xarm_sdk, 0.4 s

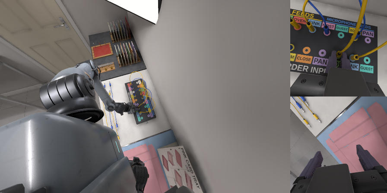R 39 -54 228, -22 17 -96, 78 -57 -28, 94. L 229 305 83, 62 -7 -78, -13 -99 -1, 15. Head 64 68. Camera 185 51 994, 16 34 -93, 90 -44 0
right.set_servo_cartesian([39.0, -53.6, 227.6, -163.8, -0.3, 53.9])
right.set_gripper_position(850)
left.set_servo_cartesian([228.5, 305.2, 83.3, -179.4, -38.6, -7.8])
left.set_gripper_position(132)
head.move(64.0, 68.0)

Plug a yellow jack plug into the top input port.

right.set_servo_cartesian([39.1, -54.3, 227.7, -163.8, -0.3, 53.9])
left.set_servo_cartesian([227.5, 305.2, 63.4, -179.1, -37.9, -8.0])
left.set_gripper_position(0)
